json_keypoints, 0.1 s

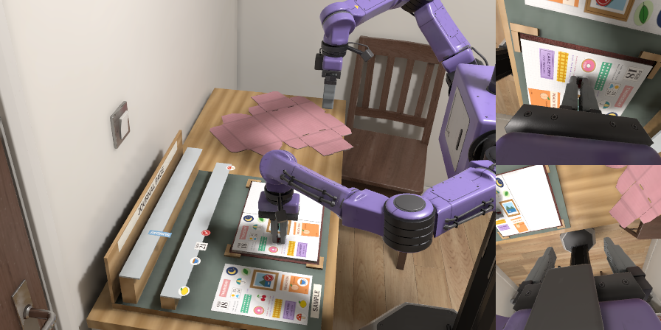R 458 -80 285, 0 0 -100, 0 -100 0, 94. L 540 245 41, -6 1 -100, 100 0 -6, 10. Base. Camera 455 1256 919, 14 -82 -55, -98 -18 2
{"right": {"points": [457.8, -80.1, 405.4, 458.0, -23.1, 285.5, 457.8, -137.1, 285.4]}, "left": {"points": [547.1, 244.6, 160.6, 555.0, 245.4, 40.0, 525.1, 245.4, 41.7]}, "base": [0.0, 0.0, 0.000]}

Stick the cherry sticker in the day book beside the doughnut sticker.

{"right": {"points": [458.8, -80.0, 405.0, 458.9, -22.9, 285.1, 458.8, -136.9, 285.0]}, "left": {"points": [546.9, 244.4, 163.0, 555.1, 245.4, 42.3, 525.2, 245.4, 44.0]}}
